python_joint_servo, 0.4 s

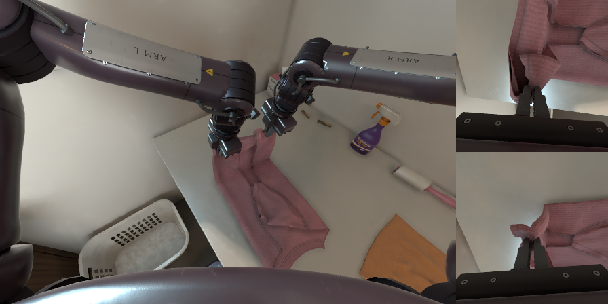R joints 111 37 -112 96 -66 8 32, 564 -142 193, 23 12 -97, -85 -45 -26, 6. L joints 122 7 -118 101 -69 14 119, 479 20 194, 22 12 -97, -85 -46 -25, 5. Torso joints 707. Base. Head 0 52. Camera 131 -2 631, 62 0 -79, 0 -100 0
right.servo_j([1.943, 0.638, -1.952, 1.679, -1.157, 0.136, 0.566])
right.gripper.move(0.006)
left.servo_j([2.133, 0.115, -2.055, 1.768, -1.197, 0.246, 2.079])
left.gripper.move(0.005)
torso.move(0.707)
base.move(0.000, 0.000, 0.000)
head.move(0.001, 0.902)

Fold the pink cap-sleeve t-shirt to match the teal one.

right.servo_j([1.921, 0.481, -1.961, 1.507, -1.129, 0.187, 0.535])
left.servo_j([2.134, 0.194, -2.102, 1.751, -1.189, 0.234, 2.010])
left.gripper.move(0.007)
base.move(-0.026, -0.015, -0.033)
head.move(0.003, 0.902)
